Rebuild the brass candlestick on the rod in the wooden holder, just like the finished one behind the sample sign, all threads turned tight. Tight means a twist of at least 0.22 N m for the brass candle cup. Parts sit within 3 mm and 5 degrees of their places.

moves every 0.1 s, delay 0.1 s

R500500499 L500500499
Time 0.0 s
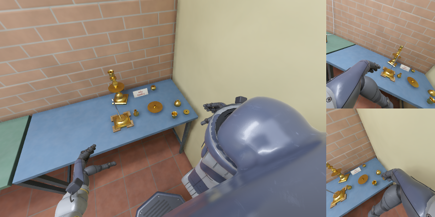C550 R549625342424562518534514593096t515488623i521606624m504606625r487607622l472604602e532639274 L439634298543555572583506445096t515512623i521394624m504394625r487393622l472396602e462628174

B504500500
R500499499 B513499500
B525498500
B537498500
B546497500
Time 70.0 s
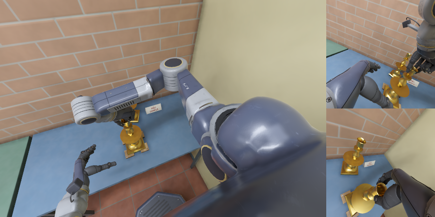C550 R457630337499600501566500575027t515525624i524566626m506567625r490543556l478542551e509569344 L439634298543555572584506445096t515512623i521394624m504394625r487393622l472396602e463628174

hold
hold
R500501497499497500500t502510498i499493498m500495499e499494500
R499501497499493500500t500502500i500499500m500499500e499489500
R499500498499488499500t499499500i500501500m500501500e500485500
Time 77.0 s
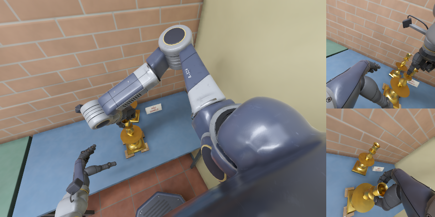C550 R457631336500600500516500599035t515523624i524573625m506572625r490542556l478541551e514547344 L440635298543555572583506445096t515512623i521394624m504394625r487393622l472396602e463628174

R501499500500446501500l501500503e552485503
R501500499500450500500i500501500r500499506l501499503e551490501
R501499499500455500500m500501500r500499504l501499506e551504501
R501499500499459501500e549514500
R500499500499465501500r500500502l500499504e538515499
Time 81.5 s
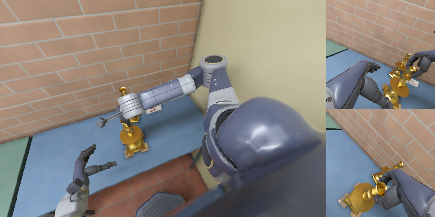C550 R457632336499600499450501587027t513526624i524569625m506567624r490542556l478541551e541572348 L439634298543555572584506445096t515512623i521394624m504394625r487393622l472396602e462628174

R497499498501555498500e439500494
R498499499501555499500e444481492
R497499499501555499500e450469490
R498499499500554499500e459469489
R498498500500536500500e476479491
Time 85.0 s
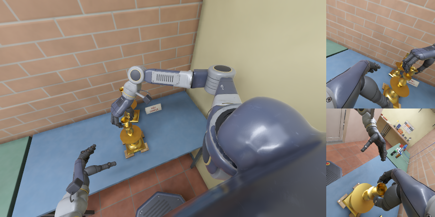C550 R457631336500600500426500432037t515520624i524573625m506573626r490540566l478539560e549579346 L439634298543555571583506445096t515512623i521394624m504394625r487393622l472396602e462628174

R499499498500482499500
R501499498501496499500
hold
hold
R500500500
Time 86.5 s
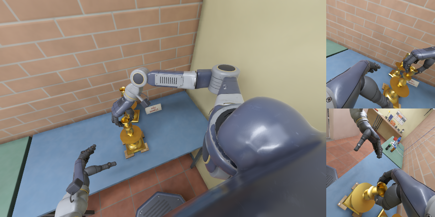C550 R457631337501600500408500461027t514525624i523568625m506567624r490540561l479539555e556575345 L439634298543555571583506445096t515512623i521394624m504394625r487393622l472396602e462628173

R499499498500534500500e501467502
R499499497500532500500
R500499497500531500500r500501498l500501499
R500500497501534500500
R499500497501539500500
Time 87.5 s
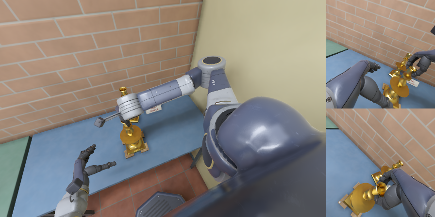C550 R457631336499600499454501589027t514525624i524568625m506567624r490541557l478541551e539572348 L439634298543555572584506445096t515512623i521394624m504394625r487393622l472396602e462628174

R499499498500555499500e441494493
R499499498500555499500e447478492
R499499498501555499500e453470490
R499499498501551499500e463471490
R499498499500532499500e479483493
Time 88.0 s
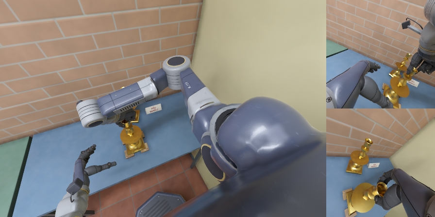C550 R457632336499600500554500584027t514526624i524569625m506567624r490543556l478542551e511568345 L439635298543555572584506445096t515512623i521394624m504394625r487393622l472396602e463628174

hold
hold
hold
R499499499500497500500t503511498i499494499m500494498e498494499
R499499499500494500500t501504500i500498500m500498500e500490500
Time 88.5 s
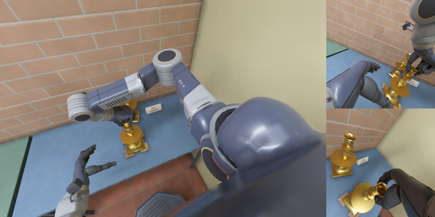C550 R457631336500600500575500566027t514526624i524569625m506568625r490543556l478542551e505564343 L439634298543555572583506445096t515512623i521394624m504394625r487393622l472396602e463628174

R499499499500488501500t500499500i500501500m500501500e502484500 Le500501501
R499499499500481501500t499498500i500502500m500502500e504477500
R500499500500467500500t499497500i500503500m500502500e511471501
R500499500500453500500i500502500
R501500499500447500500i500500499
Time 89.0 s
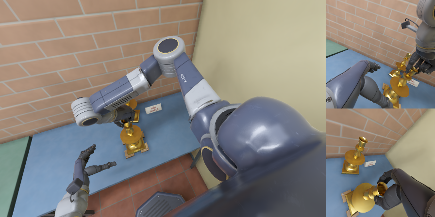C550 R456631337500600500540500592033t514523624i524572625m506571625r490543556l478542551e511551344 L440634298543555572583506445096t515512623i521394624m504394625r487393622l472396602e463628174

R502499499500446500500i500499500
R502499499500446500500i500499500m500500499e549484506
R501499499500446500500t500499500m500501500r500499502l500499501
R501499499500451500500
R501500499500456501500i500501500e547499498
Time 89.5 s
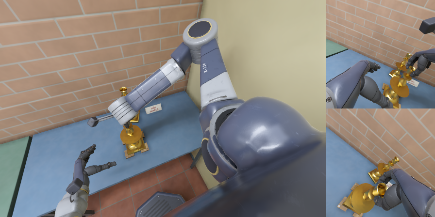C550 R456631336501600500450500587034t514522624i524572625m506571625r490543556l478542551e531545347 L439634298543555572583506445096t515512623i521394624m504394625r487393622l472396602e463628174

R501500499499461501500t501499500m501501500r500500502l500500503e542506498
R501499500499468500500l501499503e531509498
R500499501500473501500t501499500i500501500r500498506l501498504e521508498
R500500500500475501500m500501500l501499505e516507498
R500499499500475500500r500499504e512508499
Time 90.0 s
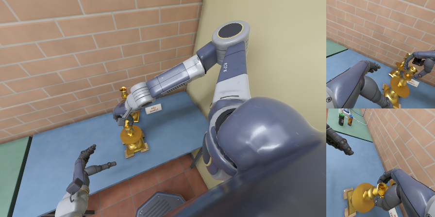C550 R457632336501600500406501535037t515521624i524573625m506573625r490542560l478540555e550547345 L439635298543555572583506445096t515512623i521394624m504394625r487393622l472396602e463628174

R500499499500474500500r500500502
R500499500500474500500r500500502l500500502e510526502
R500499500500475500500e512544502
R500500499500474500500e507552501 Le499502501
R500499499500465500500e498561499
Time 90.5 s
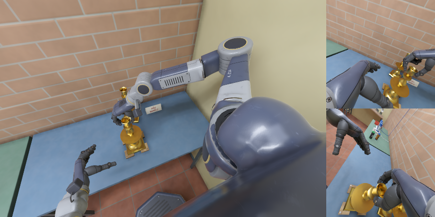C550 R457631337501600500401501488038t515521624i524573625m506573625r490540565l478539559e556558346 L439634298543555572583506445096t515512623i521394624m504394625r487393622l472396602e463628174

R500499499500457500500e481553500
R500501498500451500500
R500501498501447500500
R499499498500460500500e463499505
R499499498500482500500
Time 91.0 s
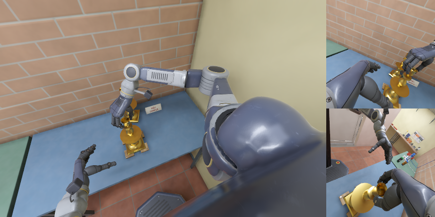C550 R457631336500600500442500419038t515521624i524573625m506573625r490540566l478539560e544580347 L439634298543555571583506445096t515512623i521394624m504394625r487393622l472396602e462628174

R501499499
hold
hold
hold
R499500499500503500500t500505500i500496500m500495500
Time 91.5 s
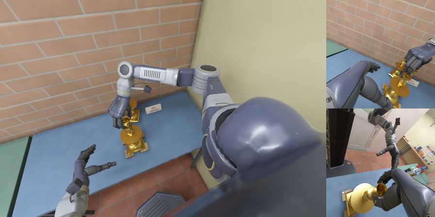C550 R457631336500600499455499411038t515520624i524573625m506573625r490540566l478539560e540579347 L439634298543555572583506445096t515512623i521394624m504394625r487393622l472396602e462628174

R500500499500507500500t500511500i500489500m500489500
R501499499501512500500t500505500i500492500m500492500
R501499498501518500500i500502500m500502499l501500499
R501500499500533499500t502510497i499501499m500500498r500500497l501500497e528497496
R501500499500546500500t503517495i499498498m500497497
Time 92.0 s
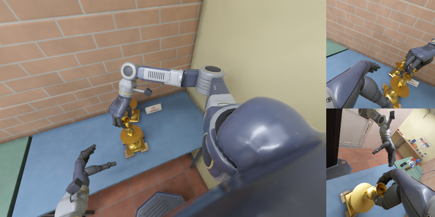C550 R457631336500600500440500420030t514522625i524567625m506568626r490540566l479539560e545579346 L440634298543555572583506445096t515512623i521394624m504394625r487393622l472396602e463628174

R500499498500546501500t502515496i499495498r500500497e532482495
R500499497500540501500t502515496i499491498m500493498r500500497l500500498e520473498
R499499497500537500500t503515497l501500498
R499498498500534500500r500500497l501501498e502467502
R499499497500532500500r500500497l500501498
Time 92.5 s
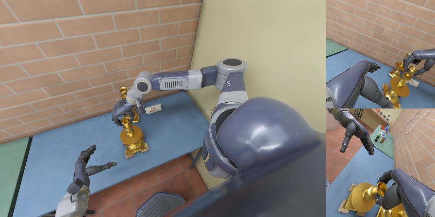C550 R457632337501600500400501494027t513526624i524568625m507568624r490540561l479539555e558566345 L439635298543555571583506445096t515512623i521394624m504394625r487393622l472396602e462629174

R499499497500531500500
R500499497500533500500t505516496i499493499r500501497l500500498
R499499497501538500500
R499499498501542500500m499493498l500501498
R498499498501547500500e458520507
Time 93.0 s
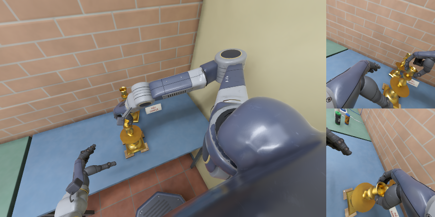C550 R457631336501600499413501549027t513526624i524569625m507568624r491541557l479540553e554566346 L439634298543555571583506445096t515512623i521394624m504394625r487393622l472396602e462628174

R498499498501552500500i499492498r499501499e444518505
R498499498501555500500e439518501
R498499498500555499500e439515496
R499500498500555499500r500502499e441500493
R499500499501555498500e445481492
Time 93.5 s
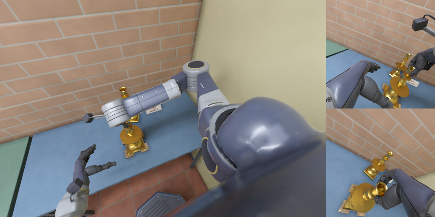C550 R457632337499600499492501600027t513526624i524568625m506568624r490542556l478541551e527576348 L439635298543555572584506445096t515512623i521394624m504394625r487393622l472396602e462628174

R499499499500555498500e451470490
R499499499500552499500e461471489
R499499499500534499500e478481493
R500498499500513500500
R500498499
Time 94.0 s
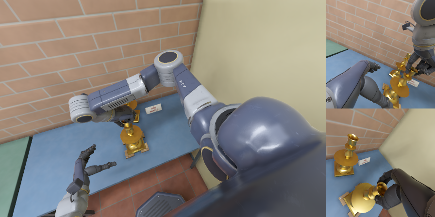C550 R457632337500600500574500568027t513526624i524569625m506568625r490543556l478541551e506564344 L440635298543555572584506445096t515512623i521394624m504394625r487393622l472396602e463628174

hold
Rt504512497i499493498m500494498
R499499499500497500500t502505499i499497499m500498499
R499499499500494500500t500499500i500501500m500501500e498490499
R499499499500489500500t500498500i500502500m500502500e499482499
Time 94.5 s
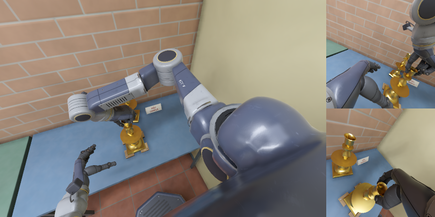C550 R457631336500600500574500567028t514526624i524569625m506568625r490543556l478541551e506564343 L439634298543555572583506445096t515512623i521394624m504394625r487393622l472396602e463628174

R499499499500482500500t500497500i500503500m500503500e501478499
R500499500499468500500t500497500i500503500e510473501
R501499500500454500500t500497500m500501500e523473505
R502499499500447499500i501500500
R502499499500446500500t501498500i500499500r500498504l500499502
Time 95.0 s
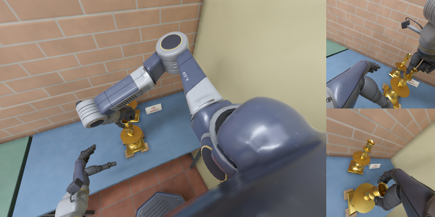C550 R456632337500600500532500595035t513522624i524573625m506572625r490543556l478541551e511551344 L440635298543555572583506445096t515512623i521394624m504394625r487393622l472396602e463628174

R502499499500446500500i499500500r500499504l501497503
R501499499500447500500i499500500m501501500r500498507l500498505e552485503
R501499499500451501500l500499503e548484498
R501499499500456501500t501500500r500500503l500500502e547496498
R501499499499460500500r500500502l501500502e543510499
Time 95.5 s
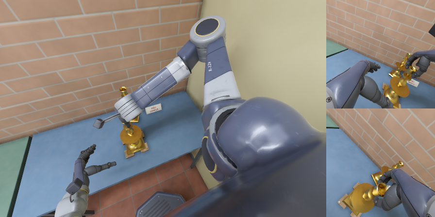C550 R456631336501600500437500578037t514521624i523573625m506573625r490541562l478539556e535543346 L439634298543555571583506445096t515512623i521394624m504394625r487393622l472396602e463628174

R500500500499467501500r500500502e534514499
R499499501500473501500r500499503e524509499
R500500501500475500500l500500502e514505498
R500499500500475500500e513508499
R500499500500475501500
